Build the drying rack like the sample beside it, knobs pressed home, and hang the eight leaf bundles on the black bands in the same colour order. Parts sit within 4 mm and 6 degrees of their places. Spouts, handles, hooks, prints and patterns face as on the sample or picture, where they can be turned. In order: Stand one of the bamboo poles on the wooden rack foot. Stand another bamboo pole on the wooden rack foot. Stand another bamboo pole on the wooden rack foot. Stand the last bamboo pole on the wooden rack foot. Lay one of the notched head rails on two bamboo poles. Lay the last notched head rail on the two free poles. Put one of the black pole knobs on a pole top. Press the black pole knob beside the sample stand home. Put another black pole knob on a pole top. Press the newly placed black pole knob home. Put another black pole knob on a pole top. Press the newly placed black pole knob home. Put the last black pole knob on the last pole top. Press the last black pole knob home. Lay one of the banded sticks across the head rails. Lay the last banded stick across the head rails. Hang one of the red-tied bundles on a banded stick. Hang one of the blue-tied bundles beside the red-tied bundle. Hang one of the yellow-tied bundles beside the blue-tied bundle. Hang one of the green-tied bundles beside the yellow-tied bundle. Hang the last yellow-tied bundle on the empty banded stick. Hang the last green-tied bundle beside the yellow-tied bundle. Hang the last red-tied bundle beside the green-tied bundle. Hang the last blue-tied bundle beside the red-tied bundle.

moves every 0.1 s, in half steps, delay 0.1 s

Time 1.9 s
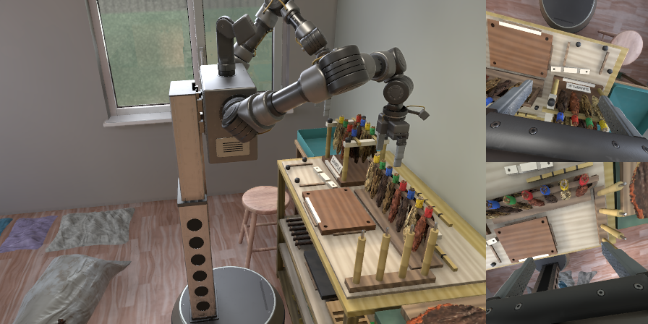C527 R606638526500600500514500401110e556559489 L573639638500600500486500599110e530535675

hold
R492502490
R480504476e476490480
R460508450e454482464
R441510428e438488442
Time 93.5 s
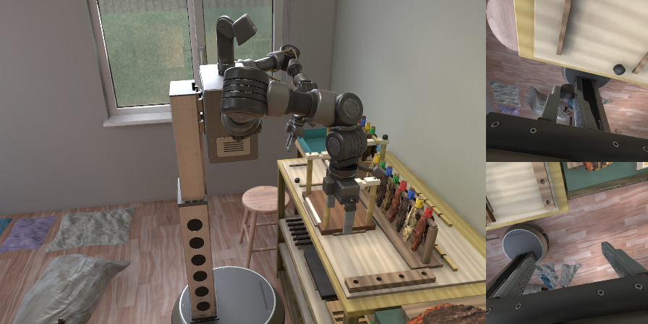C527 R555650461500600500515500401110e496562455 L543697673472596495515500401023e545601727

L514386442
L517396424e518420446
L521418404e531438424
L525440388e541454408
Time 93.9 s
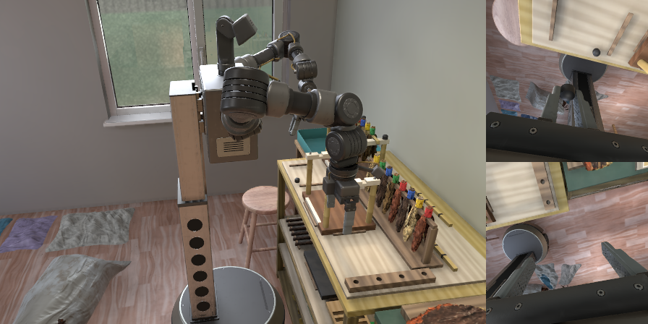C527 R555650461500600500515500401110e496562455 L546673662471596496515500401023e546584719

L527468378e547476398
L529486372e549494386
L529498372e543502384
L527500374e535504382
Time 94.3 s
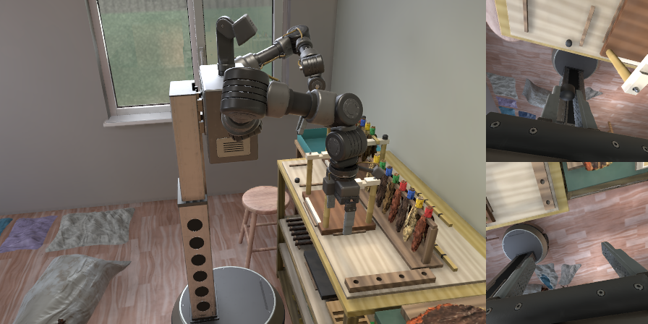C527 R555650461500600500515500401110e496562455 L551664637471595496515501401023e556578697

L525500382e525504388
L523500398
L515504430
L510508462
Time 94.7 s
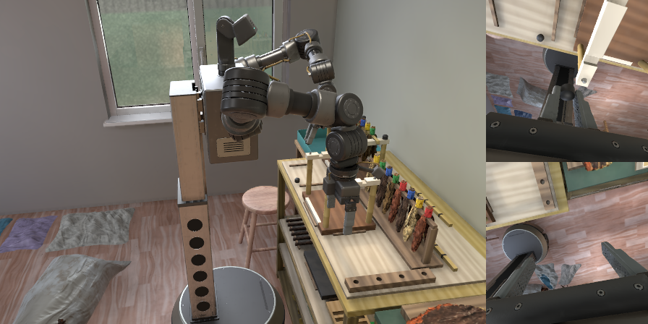C527 R555650461500600500515500401110e496562455 L557664613470595496515501401023e562578674

L504506488
hold
hold
hold
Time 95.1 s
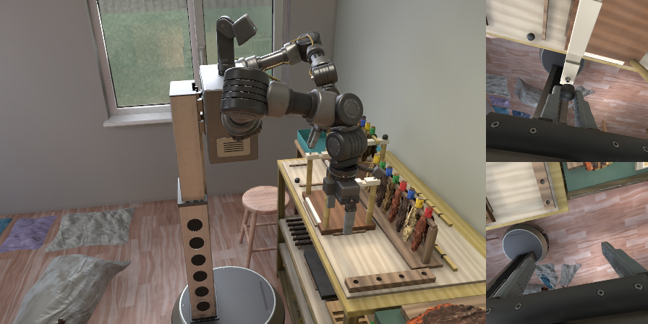C527 R555650461500600500515500401110e496562455 L558665608471596496515500401023e562579669

hold
L500514500
L498528502
L498534502
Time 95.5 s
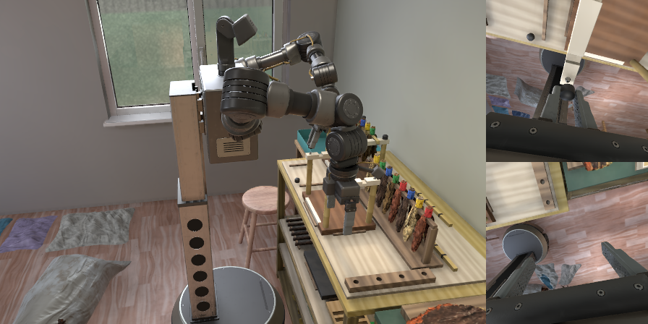C527 R555650461500600500515500401110e496562455 L558666608471596496515500401023e563580669

L500528502
L500516500
hold
hold
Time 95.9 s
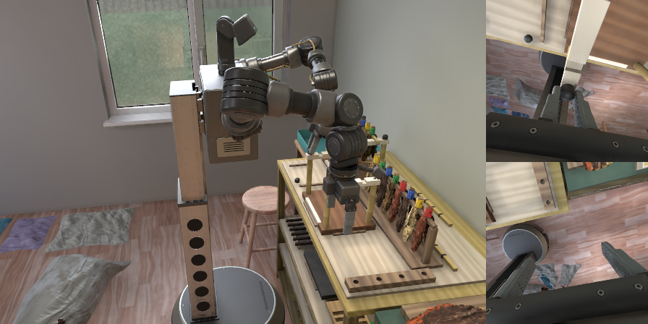C527 R555650461500600500515500401110e496562455 L558672608471595496515500401023e564584668

hold
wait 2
L500500502500498500515
hold
hold
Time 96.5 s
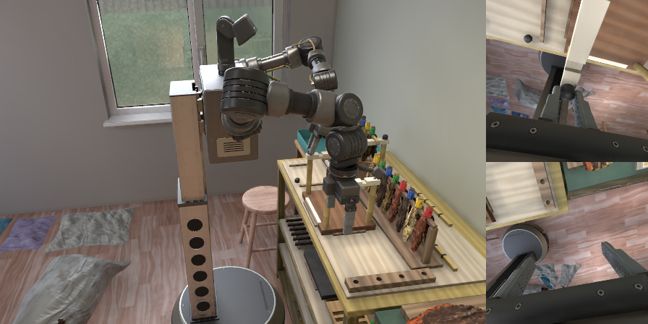C527 R555650461500600500515500401110e496562455 L558672608471596495515500401023e564584668

hold
L500498500
L500486500
L498476500
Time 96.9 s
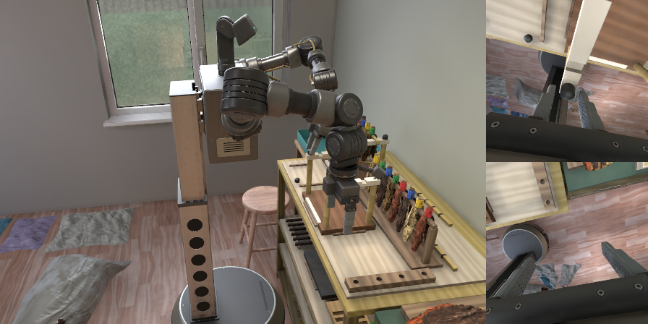C527 R555650461500600500515500401110e496562455 L558672608471596495516500401038e564584669

L494476500
L492482500
L494490500500500498500
hold
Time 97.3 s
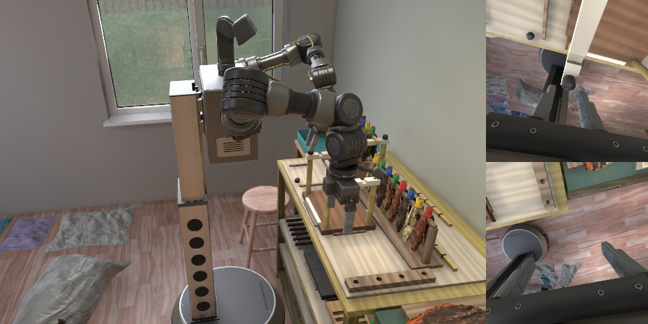C527 R555650461500600500515500401110e496562455 L557667608471596495516500401038e563581669

hold
hold
L500500502500500500462
hold
hold
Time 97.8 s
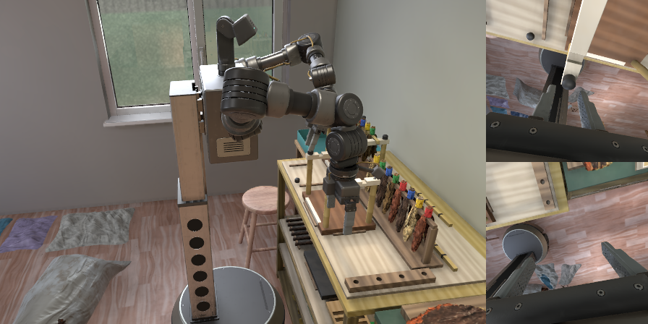C527 R555650461500600500515500401110e496562455 L557667608472596495516500401038e563581669

hold
hold
hold
hold
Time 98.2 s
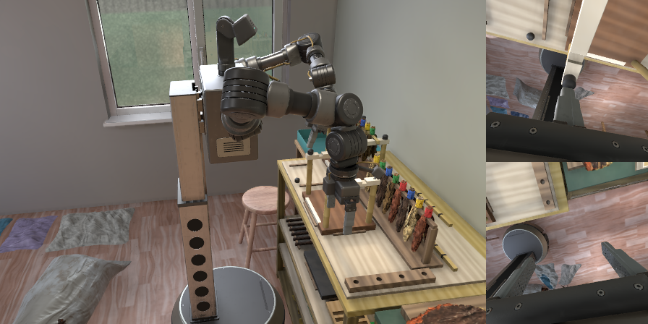C527 R555650461500600500515500401110e496562455 L557667608472596495516500401000e563581670

hold
L500506500
L500518500
L502528502
L502530502
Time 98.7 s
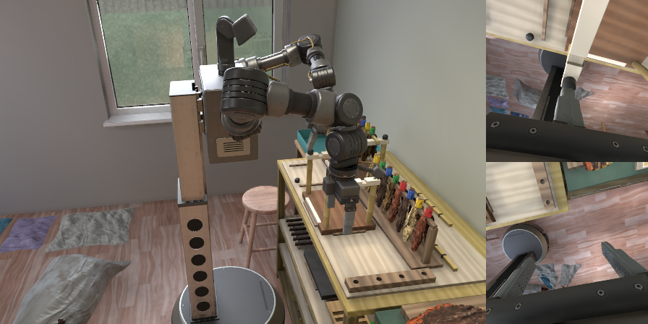C527 R555650461500600500515500401110e496562455 L557669608472596495516500401000e563582669

L502534504
hold
hold
hold
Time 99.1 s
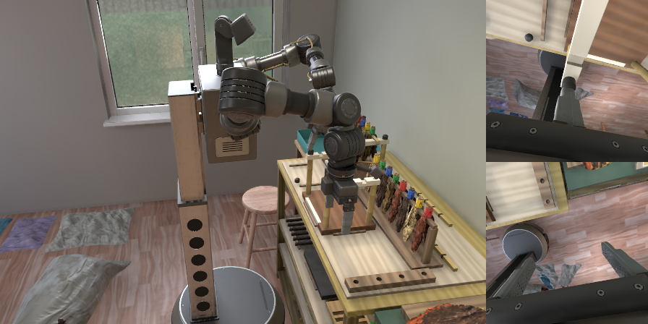C527 R554650461500600500515500401110e496562455 L557669608472596495516499401000e563583669

hold
hold
L500536504
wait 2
L498514502
L496492504500498502540
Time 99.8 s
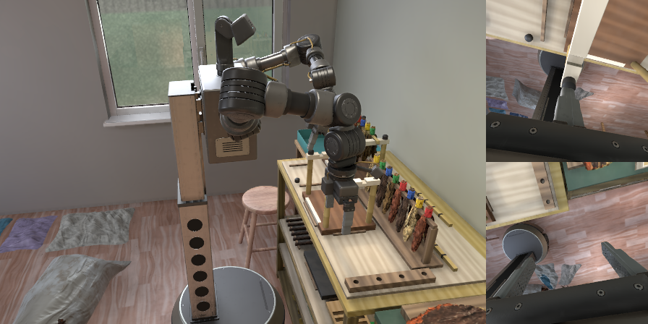C527 R554650461500600500515500401110e496562455 L557669608472596495516499401000e563583669

L498466508500498502540e490470512
L498442522500498498540
L492438556502492494539
L491448590502488492500
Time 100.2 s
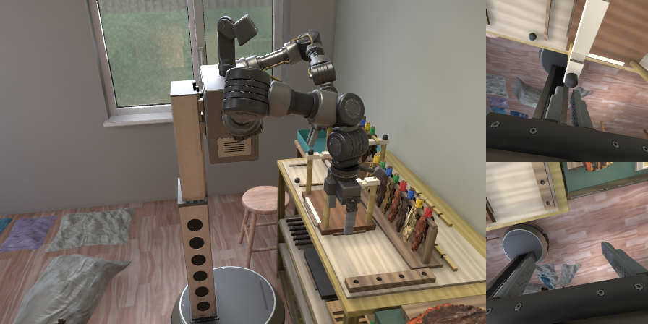C527 R556650461500600500515500401110e496562455 L557663610472596495517500401022e561577672

L495462618502484490500
L497476628502484488500
L495486630504482488500e447482618
L493492628506482488500e437480610
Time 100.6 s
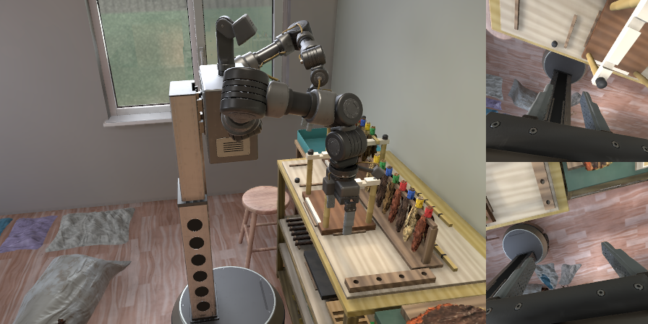C527 R555650461500600500515500401110e496562455 L556654632480598493527499404046e554571695

L491494628506482488500e425472603
L491496628506484490500e421480599
L493498630506484490500e419494597
L493502632506482490500e413494587
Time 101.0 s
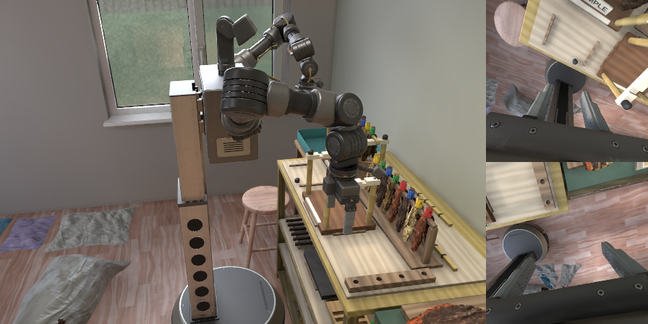C527 R555650460500600500515500401110e496562455 L554653659490599495539499408046e539567718

L493502632508482488500e409496581
L493500632508482488500e409506575
L493500630508482490500e407508567
L493500630508484490500e408514559
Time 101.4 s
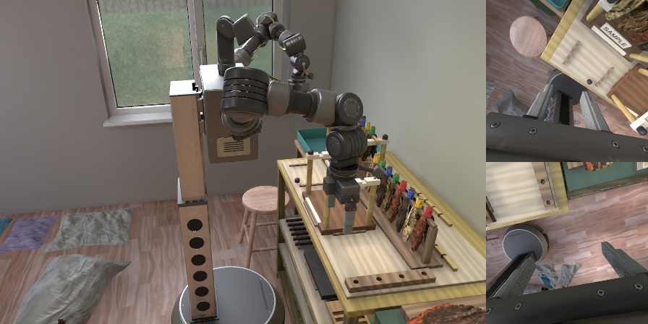C527 R555650461500600500515500401110e496562455 L552653686498600498551499414046e519567736

L495500628510484490500
L495500620510484490500
L495500594508486492500
L496498564506492496500e464512516
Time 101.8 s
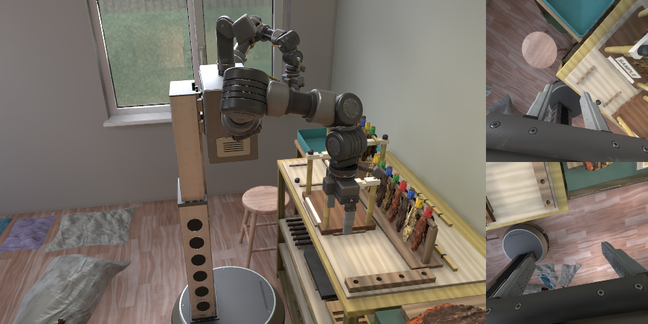C527 R555650461500600500515500401110e496562455 L551653712505600503561500420046e501573748

L500498532504496498500e482496504
hold
hold
hold
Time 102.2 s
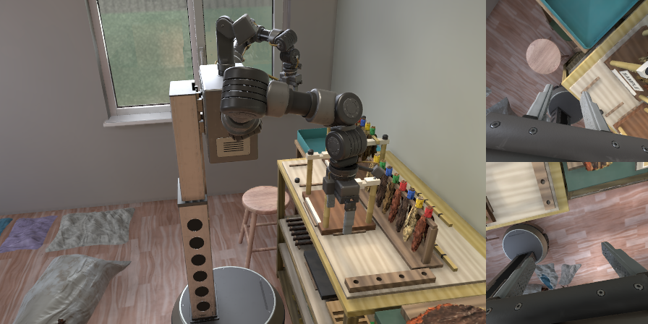C527 R555650461500600500515500401110e496562455 L550653721507600506564500423046e496574750

hold
R498494502 L500496502
R500482500e500482502 L500482500e500482500
R500466498e500466500 L500466498e500464500
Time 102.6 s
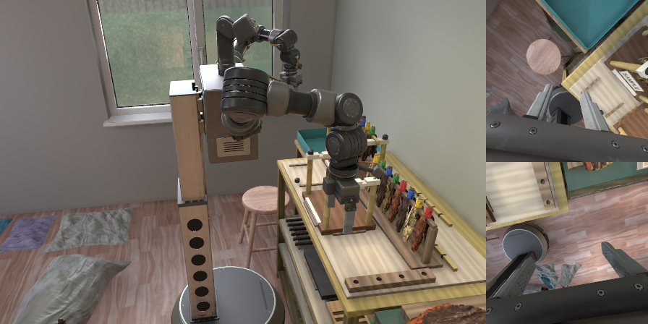C527 R555650461500600500515500401110e496562455 L550653721507600506564500423046e496574750

R500458498e500456500 L500456498e500454500
R498460500e500458498 L498458500e500458500
R500470502e502468498 L500470502e500468502
R500486502 L500488502
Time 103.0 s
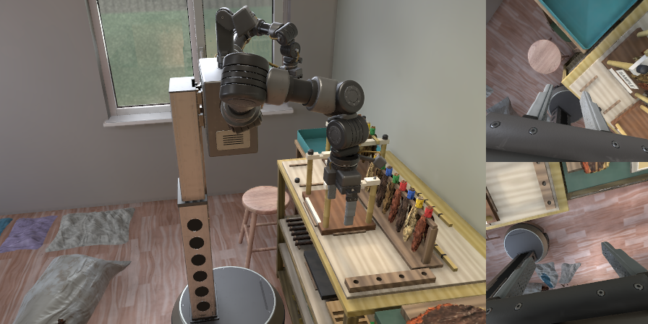C527 R555642461500600500515500401110e496554456 L550645721507600506564500423046e496566750

hold
hold
hold
hold
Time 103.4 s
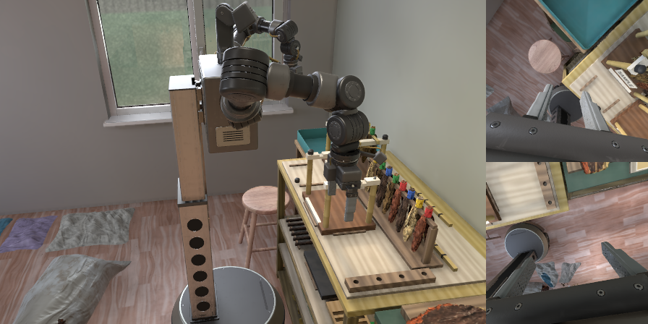C527 R555640461500600500515500401110e496552455 L550643721507600506564500423046e496564750

R500500500 L500500500
R500510500e500512500 L500510500e500510500
R500526500e500528500 L500528500e500528500
R500544500e500542500 L500544500e500542500
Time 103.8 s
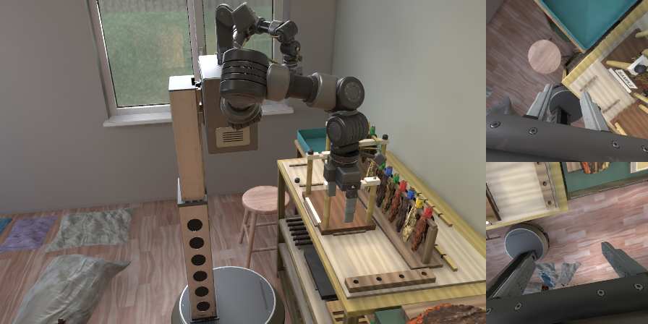C527 R555642461500600500515500401110e496553455 L550645721507600506564500423046e496565750

R500552500e502548498 L500552500e502548502
R500550500e502548498 L500550500e502546502
R500544500e500544498 L500544500e500544500
R500540500e500542500 L500540500e500542500
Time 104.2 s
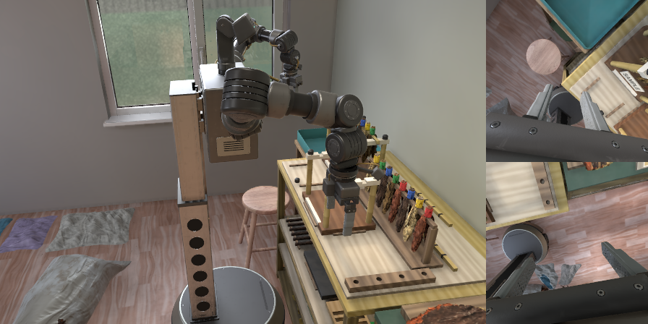C527 R555652461500600500515500401110e496562455 L550655721507600506564500423046e496574750

R500532500e498536504 L500532500e498538498
R500518500e498522504 Le496524498
hold
hold
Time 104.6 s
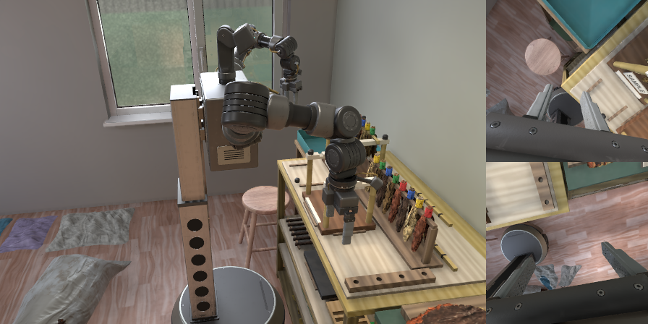C527 R555658461500600500515500401110e496570455 L550660721507600506564500423046e496582750

L498502500
hold
hold
L500484500
L500462500
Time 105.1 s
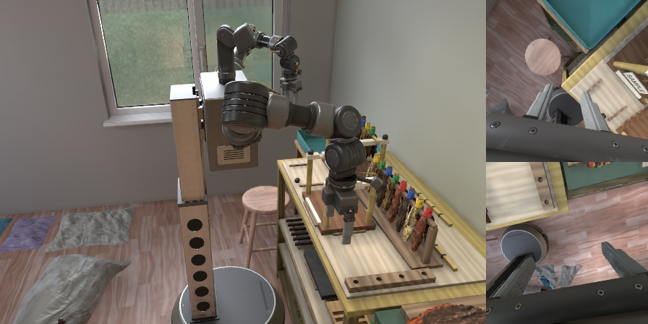C527 R555658461500600500515500401110e496569455 L550661721507600506564500423046e496582750

L500436498e486456482
L500422498e482444476
L500432500e486454478
L502454500e492472486
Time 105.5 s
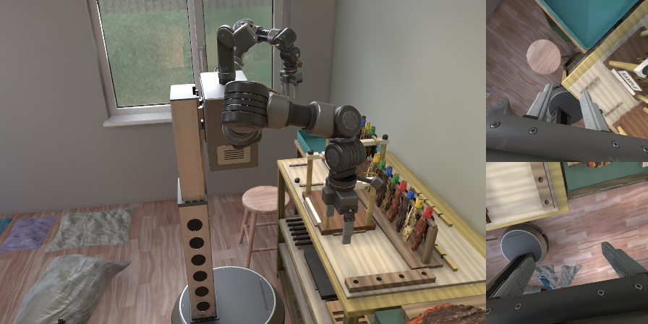C527 R555658461500600500515500401110e496569455 L550649721507600506564500423046e493574747

L502478502
hold
hold
L500500500
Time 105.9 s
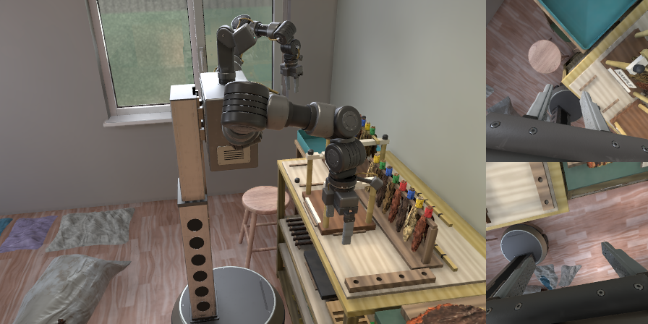C527 R555658461500600500515500401110e496570455 L550643721507600506564500423046e492570745

hold
R500504500 L500504498
R500518500e500516500 L500518500e500516500
R500534500e500534500 L500534502e500534500
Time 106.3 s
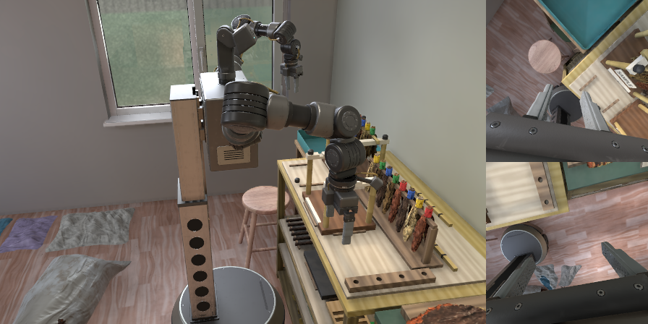C527 R555658461500600500515500401110e496570455 L550643721507600506564500423046e492571745

R500548502e500546498 L500548502e500546500
R500552500e502550496 L500554500e502548502
R500548500e502546498 L500550498e502546502
R500542500e500542500 L500542498e500544500
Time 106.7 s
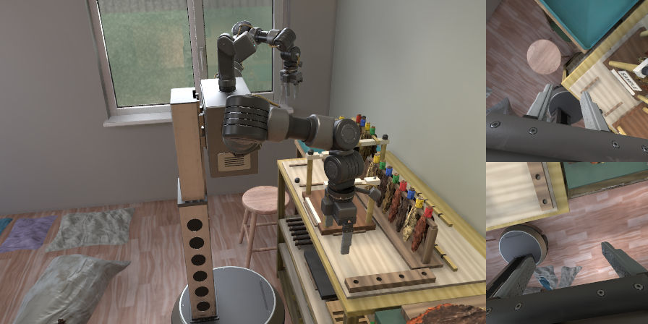C527 R555667461500600500515500401110e496578455 L550652721507600506564500423046e492579746

R500538500e500542502 L500538500e498542498
R500528500e498534504 L500526502e496534496
hold
hold
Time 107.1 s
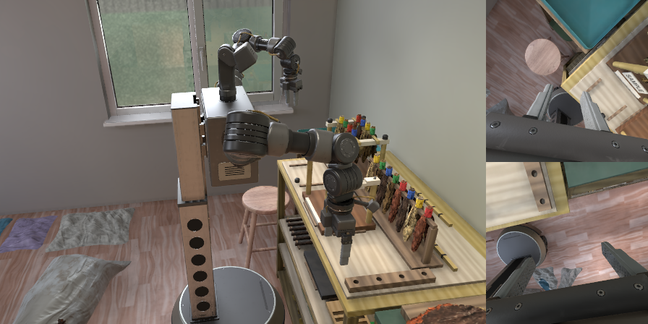C527 R555675461500600500515500401110e496587455 L551660721507600506564500423046e492587745

hold
hold
L500502500
hold
R500482500
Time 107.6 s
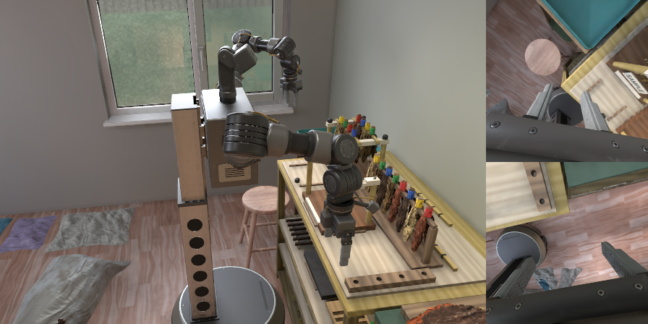C527 R555675461500600500515500401110e496587455 L551660721507600506564500423046e492588745

R498456500
R498424500e488436542
R500398502e486418560
R500400504e490430556
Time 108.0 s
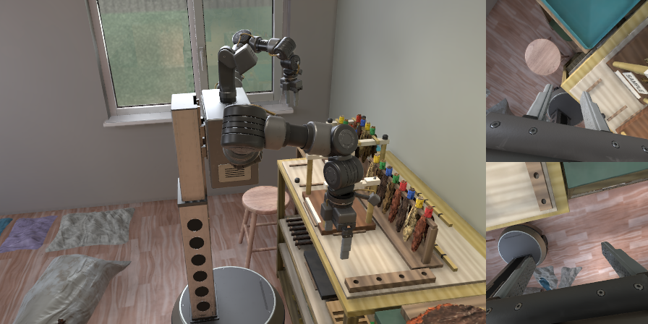C527 R555667460500600500515500401110e494581460 L551660721507600506564500423046e492588745

R502422504
R502458500
R502486496
hold
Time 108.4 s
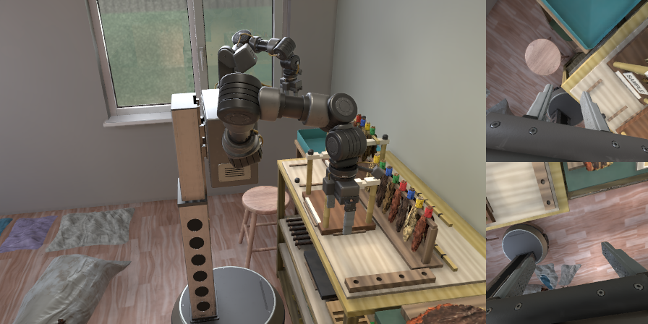C527 R555650461500600500515500401110e493570468 L550660721507600506564500423046e492588745

hold
R498500502
B500500498
B500500486
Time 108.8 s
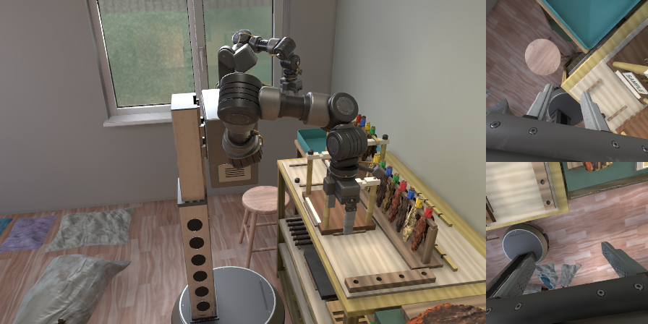C527 R555650461500600500515500401110e493570469 L551660721507600506564500423046e492588745

B500500468
R498502496 L502498496 B500500451
L502498494 B500500444
R498500496 B500500444
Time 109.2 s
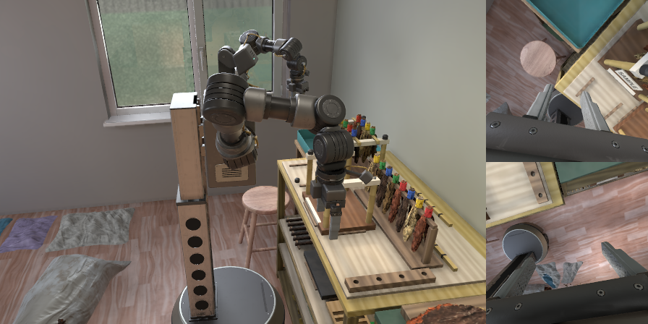C527 R543650454500600500507500400110e482570467 L560660714508600505557500418046e504588743

B500500454
R500498502 B500500472
L498502504
R504500504 L498502506
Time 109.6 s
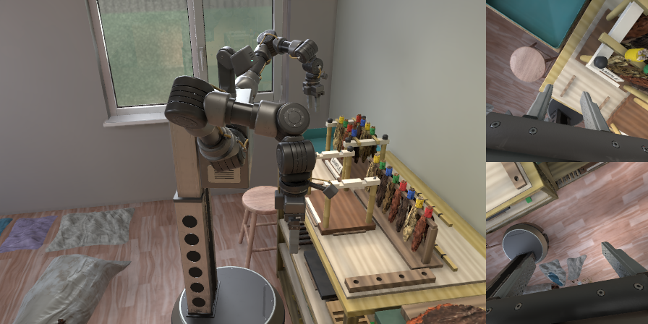C527 R522650444500600500493500400110e463570466 L575660699508600505545500411046e524588736

hold
hold
hold
R498500500
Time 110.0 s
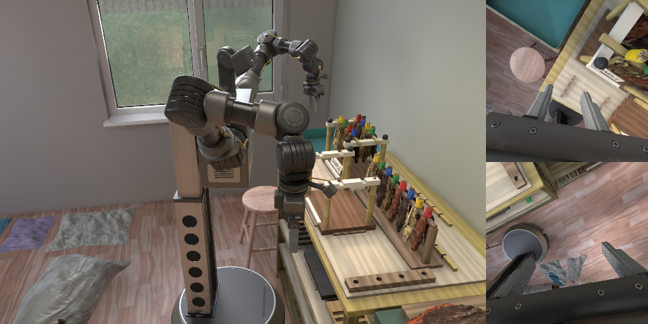C527 R523650445500600500493500400110e464570466 L575660700508600504546500411046e523588736

hold
hold
hold
hold
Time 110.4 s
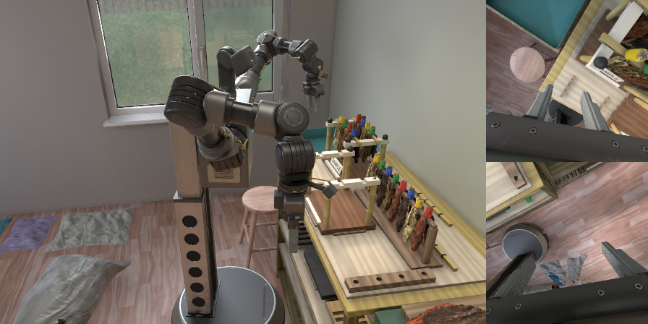C527 R523650445500600500493500400110e464570466 L575660700508600504546500411046e523588736

L496500490500516498500
L492500478502534496500
L488500462502556492500
L484498450502574488500
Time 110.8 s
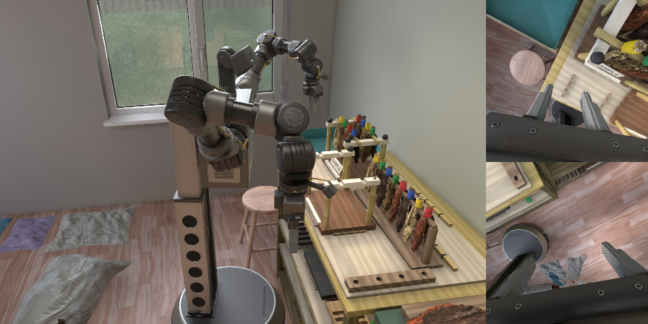C527 R523650445500600500493500400110e464570466 L574660698510599504535500406046e523588736

L480498440500586486500e484504510
L480498438498590488500e486506510
L478498436494590488500e484512514
L478500436492590488500e490522518
